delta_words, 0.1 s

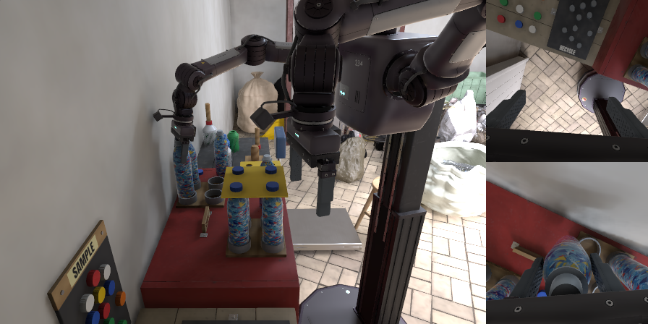R -242 469 1043, -17 98 -9, -47 0 88, 62. L 104 294 490, 0 100 0, -22 0 98, 110. Base. Camera 1602, -2 43 90, 100 4 0

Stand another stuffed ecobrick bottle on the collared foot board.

R left 5 down 7 away 37 close 12 L right 0 tipaway 0 B500500500
